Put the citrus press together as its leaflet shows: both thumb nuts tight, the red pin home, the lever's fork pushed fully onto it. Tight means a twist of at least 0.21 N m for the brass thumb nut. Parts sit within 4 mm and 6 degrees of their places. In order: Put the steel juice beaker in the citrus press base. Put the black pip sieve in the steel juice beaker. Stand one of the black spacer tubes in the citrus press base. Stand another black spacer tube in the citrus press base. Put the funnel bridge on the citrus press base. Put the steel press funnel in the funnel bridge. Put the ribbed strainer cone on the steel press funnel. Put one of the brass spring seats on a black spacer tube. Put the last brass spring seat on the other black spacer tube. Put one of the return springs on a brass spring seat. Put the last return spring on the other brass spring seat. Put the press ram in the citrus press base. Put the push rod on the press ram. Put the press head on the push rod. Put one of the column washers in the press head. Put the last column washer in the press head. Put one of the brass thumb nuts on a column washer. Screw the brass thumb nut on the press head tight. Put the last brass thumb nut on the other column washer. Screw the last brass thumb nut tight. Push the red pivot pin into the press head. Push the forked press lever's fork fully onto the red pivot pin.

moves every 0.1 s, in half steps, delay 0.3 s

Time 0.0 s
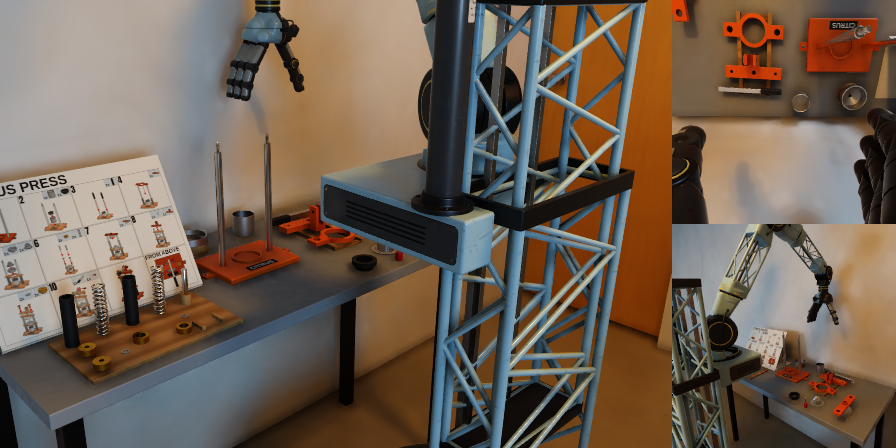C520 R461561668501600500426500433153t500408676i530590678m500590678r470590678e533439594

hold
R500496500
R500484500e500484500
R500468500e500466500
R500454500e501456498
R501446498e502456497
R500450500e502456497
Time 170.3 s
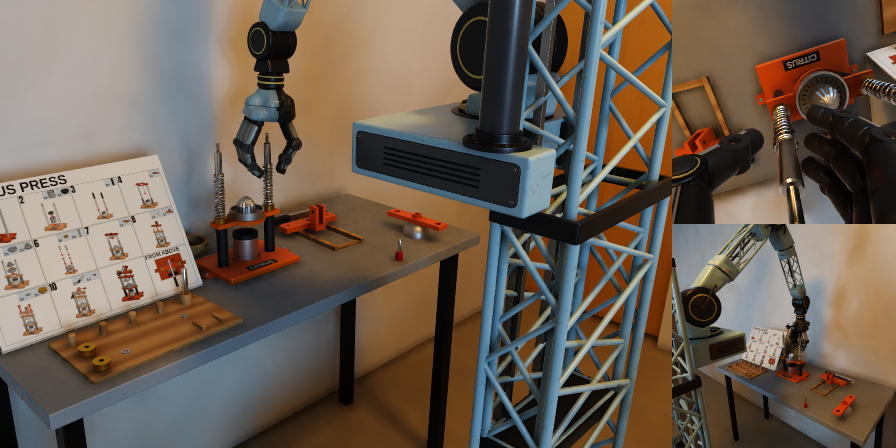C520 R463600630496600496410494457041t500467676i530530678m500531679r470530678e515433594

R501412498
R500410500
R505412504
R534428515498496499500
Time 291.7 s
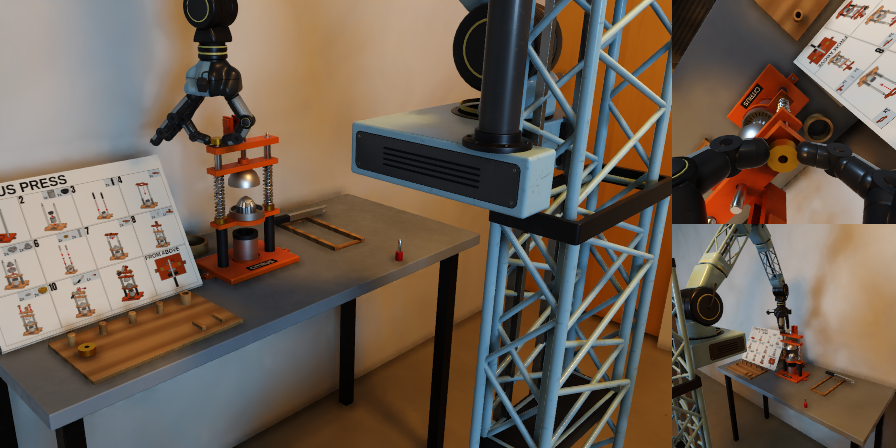C520 R438582604500600500401500512022t500475657i530619661m500521659r470616664e504424568

Ri500492505r500497502
Ri500492505r500496503
Ri500492505r500498501
hold
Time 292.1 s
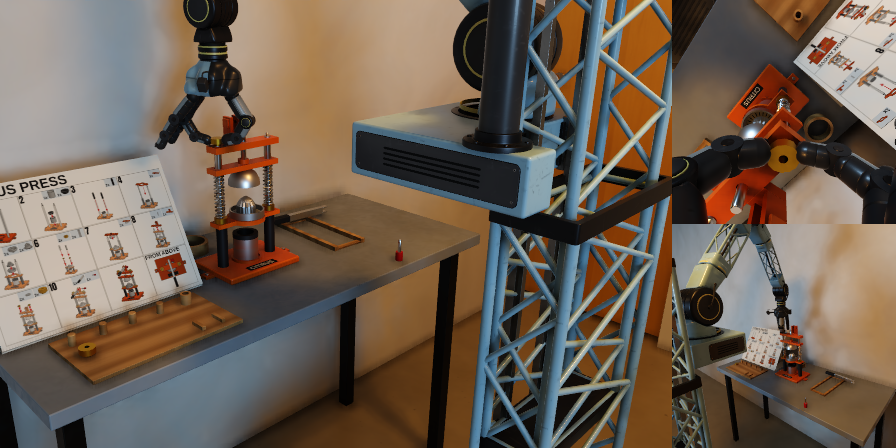C520 R439582604500600500401500512021t500476657i530610668m500521659r470610669e504424568

hold
Rr500497501
Ri500499500r500496502
Rr500495503
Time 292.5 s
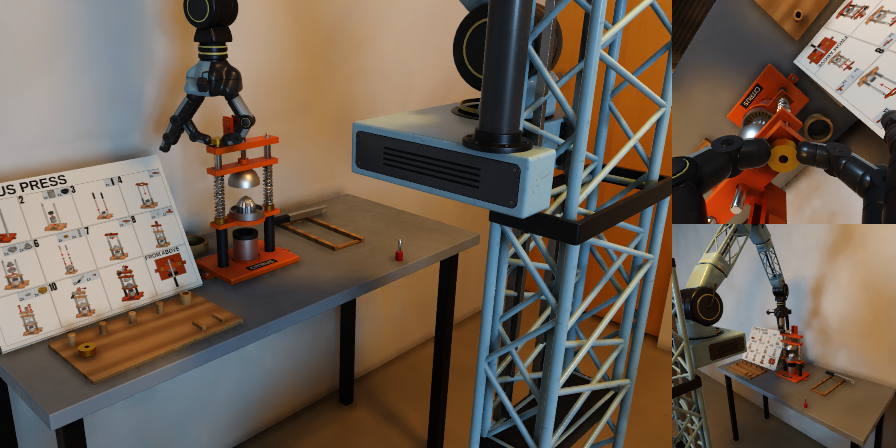C520 R439582604500600500401500512021t500476657i530601674m500521659r470607671e504424568

Ri500499500r500494503
Ri500497501
hold
Ri500497501r500497501
R500496500500502500500i500498501r500497501
R500496500500516500500
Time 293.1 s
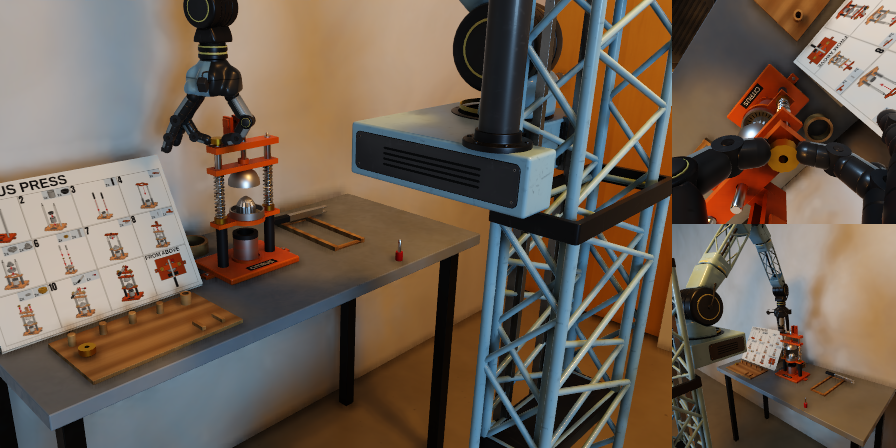C520 R439582604500600500401500512021t500476657i530597675m500521659r470599675e504424568

R500498500500534500500
R500498500500548500500
R500498503500554500500
R503498507500548500500
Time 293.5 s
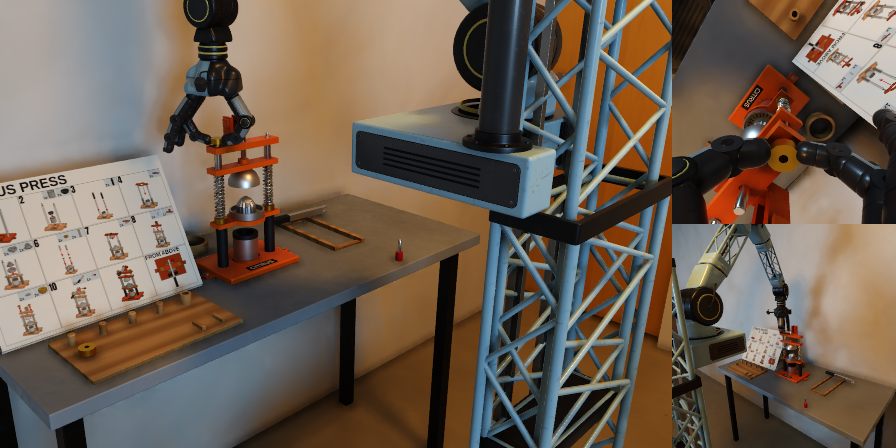C520 R439582604500600500402500520021t500476657i530595676m500521659r470595676e504424567

R504496508500536500500
R505496506500520500500t500511495m500480489r500499500
Rt500510495m500481489
Rt500509496m500482490
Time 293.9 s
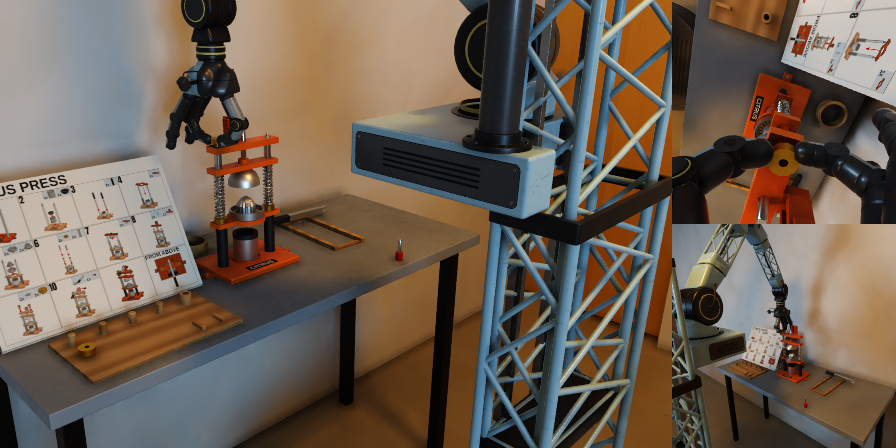C520 R438582603500600500415500552017t500478656i530595676m500519659r470595676e501424563

R509498509m500483491
R509498509499504502500t500508496m500484491
R509498509499518502500
R507498510500534500500t500507497m500485492
R509498509500540500500
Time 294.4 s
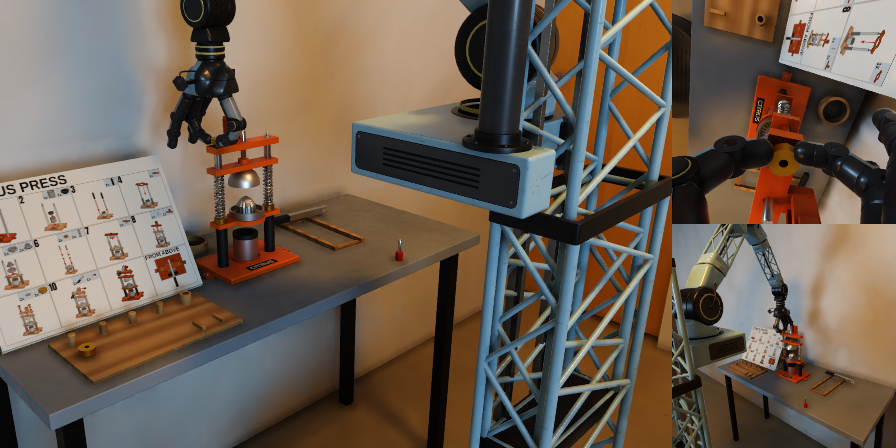C520 R437582603500600500417500556017t500478656i530595676m500519659r470594676e501424562

R510498510500536500500
R512498511497522500500t500507496m500486492
hold
Rt500506497m500487493
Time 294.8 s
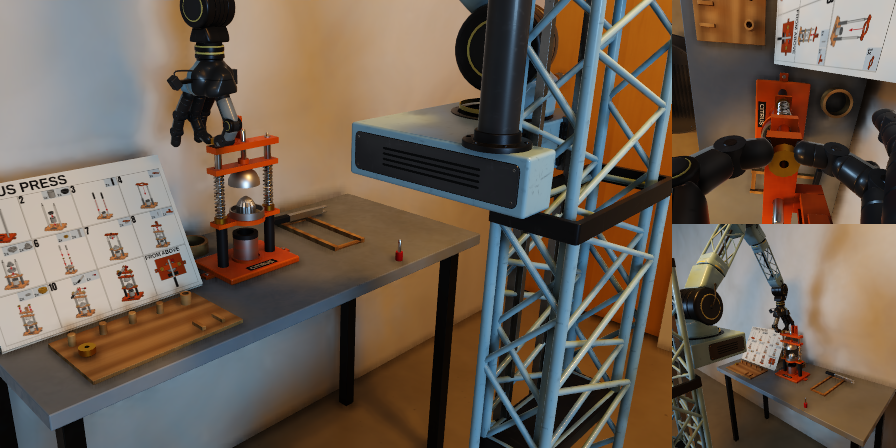C520 R437582603500600501430499571017t500478657i530595676m500519659r470594676e499424560

Rt500505497m500488493
R515498511500506500500
R515498511500520500500m500488494
R515498511499534502500
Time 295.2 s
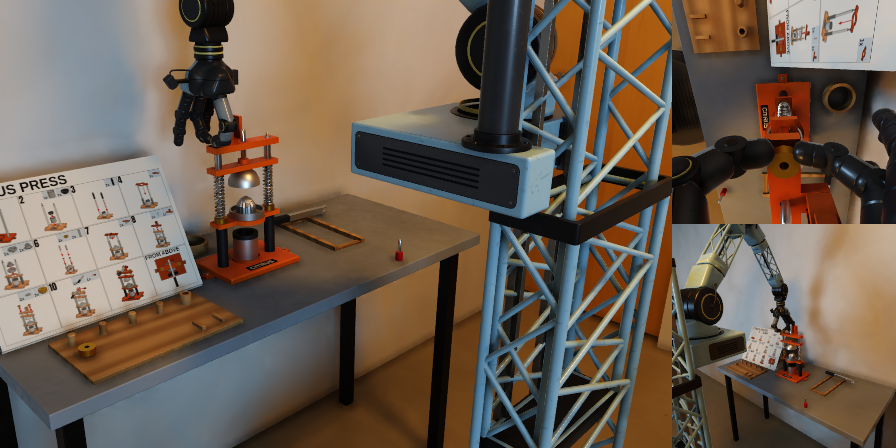C520 R437582603500600500436500577016t500479656i530595676m500518659r470594676e499425559

R516498512499538502500t500504498m500489494
R519498511499534502500
R520498510500522500500t500503499m500491495
Rt500502499
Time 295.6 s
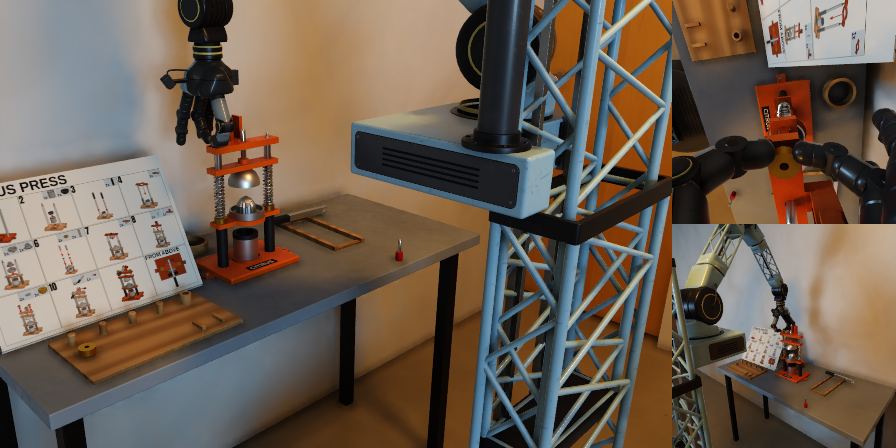C520 R436582603500600500446500584014t500480655i530595676m500518659r470594676e498425558

Rm500492496
R523498509499504502500t500501499m500493496
Rm500495497
Rt500501500m500498499
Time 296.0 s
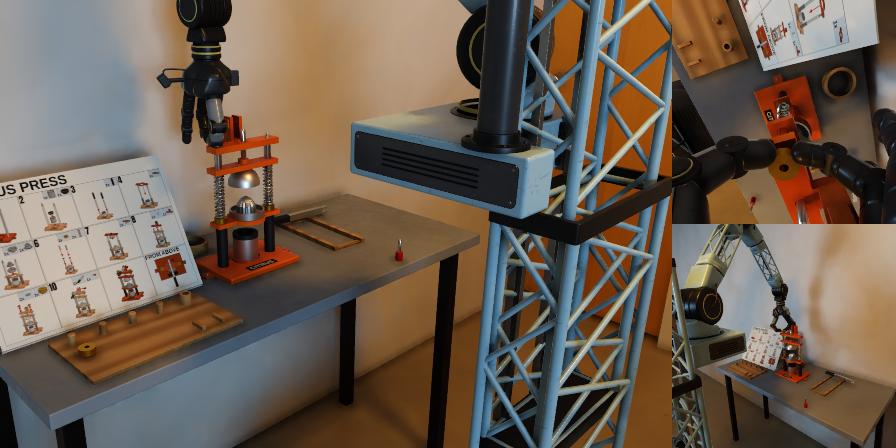C520 R436582604500600501459499591013t500481655i530595676m500517659r470594676e496425556

Rt500500501m500500499
Rt500499500m500499500
Rm500497499
Rt500500499m500497499
